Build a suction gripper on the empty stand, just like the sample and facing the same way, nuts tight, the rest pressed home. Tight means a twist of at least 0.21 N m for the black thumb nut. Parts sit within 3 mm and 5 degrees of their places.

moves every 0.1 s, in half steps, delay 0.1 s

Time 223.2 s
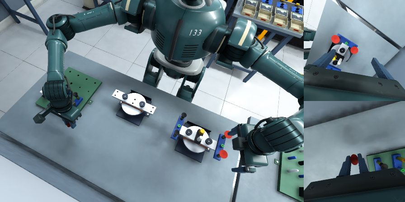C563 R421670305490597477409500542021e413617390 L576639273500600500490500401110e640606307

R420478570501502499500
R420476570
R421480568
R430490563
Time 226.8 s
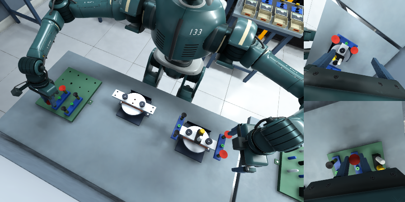C563 R392674330490597478410500543031e409615417 L576639273500600500490500401110e640606307

hold
hold
hold
R501480507501502499500
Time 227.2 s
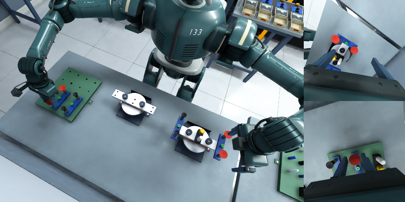C563 R392674330490597478409500542042e409615417 L576639273500600500490500401110e640605307

R497462517504500499500
R478454540511500494500
R457458561521500490495
R445480570524500487500
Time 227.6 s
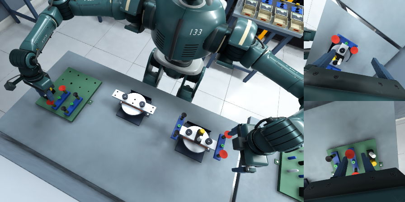C563 R389666336493599484410500543042e409613419 L576639273500600500490500401110e640605307

R450510565523500489500
R468544544518500493500
R486562520510498496500
R496554504
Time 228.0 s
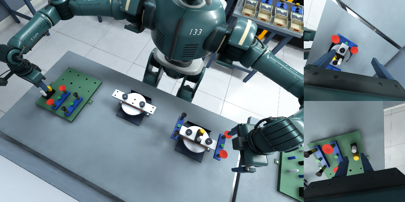C563 R380671348500600499409500542037e409613419 L576639273500600500490500401110e640605307

R499534501501500501500
R500516500
hold
hold
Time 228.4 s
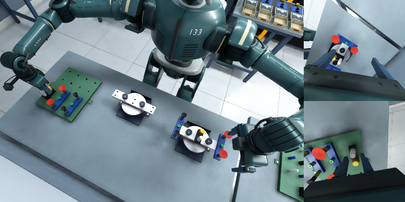C563 R380678348500600500409500542037e409615418 L576639273500600500490500401110e640605307

R500500500
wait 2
R500512500
R500524500
R500528500
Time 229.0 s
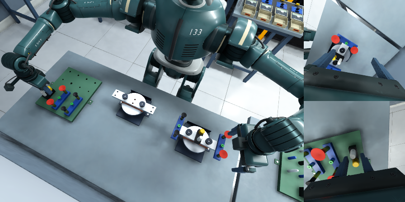C563 R380679348500600500409500542037e409616418 L576639273500600500490500401110e640605307

R500526500e499500493
R500522500
R500514500
R500508500
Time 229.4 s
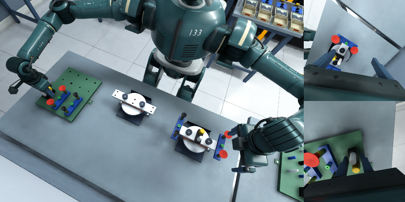C563 R380685348500600500409500542037e409616417 L576639273500600500490500401110e640606307

hold
hold
R500500500501500499475
hold
hold
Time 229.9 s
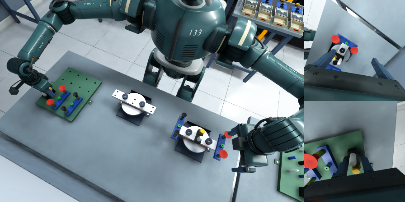C563 R380685348500600500409500542029e409617416 L576639273500600500490500401110e640606307

hold
hold
hold
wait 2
R500490500
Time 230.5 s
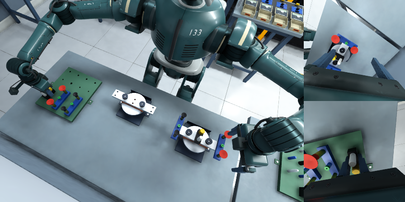C563 R379685348500600501409500542023e409617416 L576639273500600500490500401110e640606307

R500478500
R500456500
R504436499
R524420496
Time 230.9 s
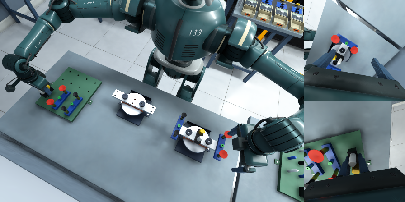C563 R379678348500600500409500542023e409615417 L576639273500600500490500401110e640606307

R548418494
R573440491500500500500
R596468488
R605484488
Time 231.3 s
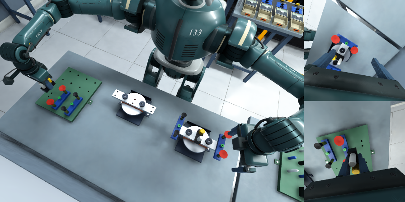C563 R395663346500600500409500542023e409611421 L576639273500600500490500401110e640606307

R606490486
R607492485
R610492485e498492476
R610492485500500500500e500494469
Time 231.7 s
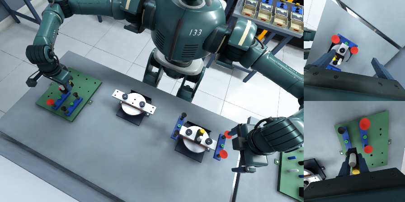C563 R416661344500600500409500542023e409611419 L576639273500600500490500401110e640606307

R607490485e500500463
R607492485e501500453
R607490485
R607490485
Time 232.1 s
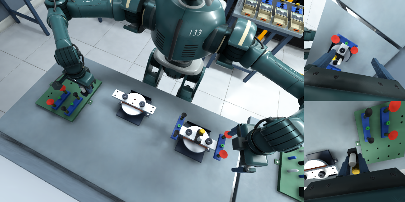C563 R443659340500600501409500542023e409610408 L576639273500600500490500401110e640606307

R607490485
R607492485
R607492485
R607490485
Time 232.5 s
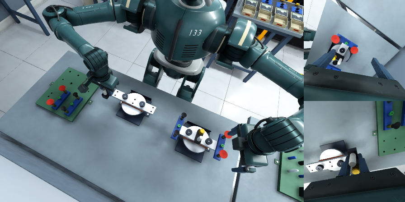C563 R464657338500600501409500542023e412611395 L576639273500600500490500401110e640606307

R605492485e539488412
R592504489e539494426
R572516492
R542524494499500499500
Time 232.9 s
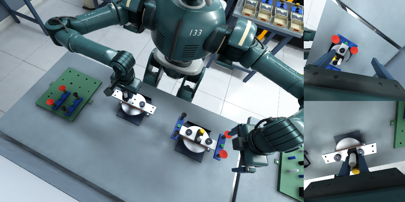C563 R485657335500600501409500542023e420609376 L576639273500600500490500401110e640606307

R518526496
R506524500
R500518500
R499510501
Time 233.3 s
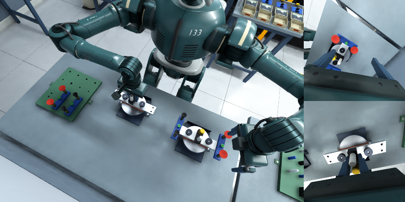C563 R489663335501600501409500542023e423612371 L576639273500600500490500401110e640606307

hold
R500500500
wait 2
R500502500
R500506500
R500510500500500497500
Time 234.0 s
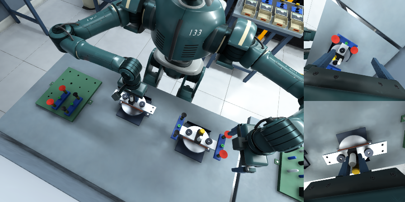C563 R489664335501600501409501542023e423613371 L576639273500600500490500401110e640606307

R500510500
R500510500
R500510500
R500510500
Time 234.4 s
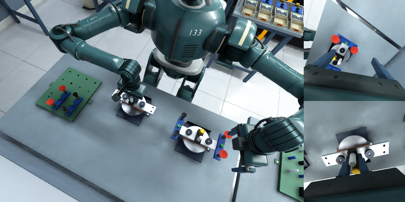C563 R489666335502600501409502542023e422615372 L576639273500600500490500401110e640606307

R500510500
R500510500
R500510500
R500514500
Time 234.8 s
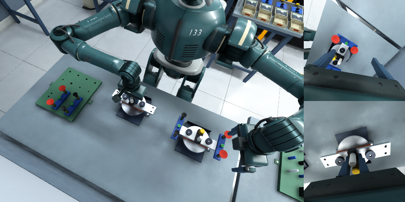C563 R489667335502600500409502542023e422615372 L576639273500600500490500401110e640606307

R500518500
R500522500
hold
hold
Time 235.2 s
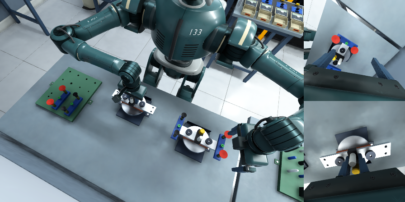C563 R489668335502600501409502542023e422616372 L576639273500600500490500401110e640606307

R500512500
R500504500
R500500500
R500498500
R500496500
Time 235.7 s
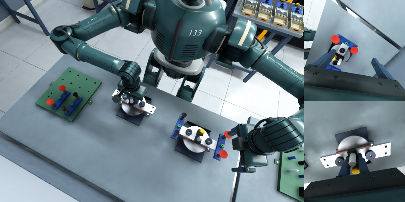C563 R489668335502600501409502542023e422616372 L576639273500600500490500401110e640606307

hold
hold
R500500500
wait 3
R500500500500500500510
R500500500500500500508
hold
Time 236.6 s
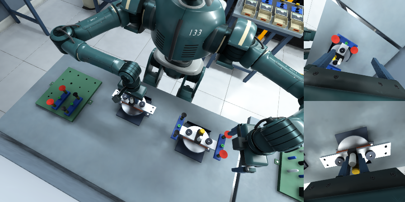C563 R489668335502600501409502542023e422616372 L576639273500600500490500401110e640606307

hold
hold
hold
R500480500
R500454500
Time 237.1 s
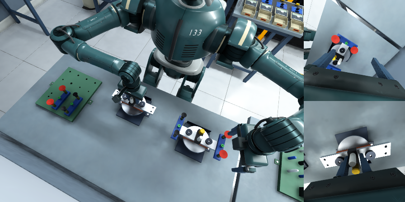C563 R489667335502600501409502542031e422616372 L576639273500600500490500401110e640606307

R499428499
R493412499500500500508
R473412499
R449428498
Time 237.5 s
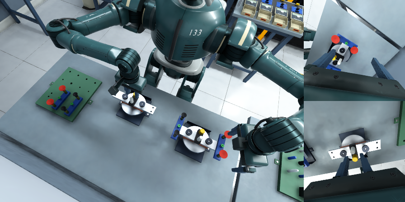C563 R488651334502600500409502542038e422608372 L576639273500600500490500401110e640606307

R425472499
R408514499501500501500
R400536499
R402542499
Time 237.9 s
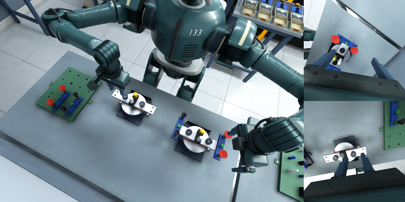C563 R470647334502600501409501542039e416606382 L576639273500600500490500401110e640606307

R402542499
R402540499500500503500
R404540498
R404540498
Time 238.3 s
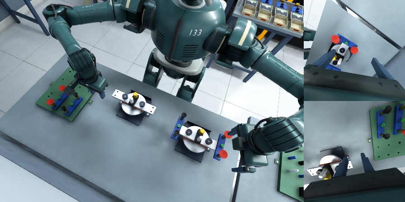C563 R449656333501600500409501542039e411611397 L576639273500600500490500401110e640606307

R402540499
R402542499
R407546498e496502527
R412550498e499506516
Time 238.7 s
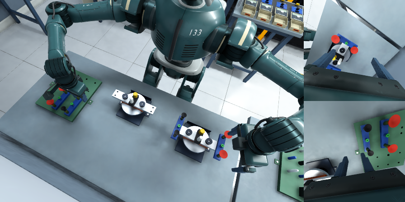C563 R427665333501600501409501542039e409614406 L576639273500600500490500401110e640606307

R434554499e500514508
R459558499
R479548499
R494532500
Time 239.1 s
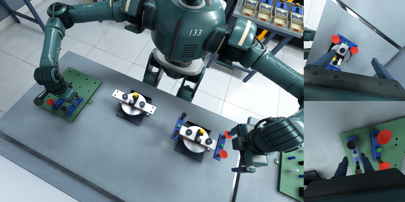C563 R414677333500600500409500542039e409616408 L576639273500600500490500401110e640606307

R500516500
hold
hold
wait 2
R501514499499502501500
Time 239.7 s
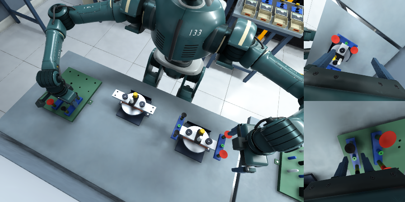C563 R414680333500600500409500542039e409618408 L576639273500600500490500401110e640606307

R501528499
R503530500
R500522500
hold
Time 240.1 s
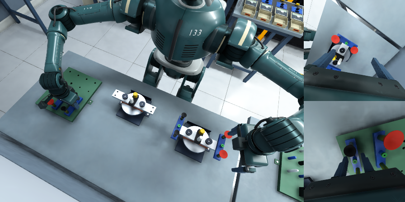C563 R414685332500600499410500543039e410619408 L576639273500600500490500401110e640606307

R500502500
R500500500500500500475
hold
hold
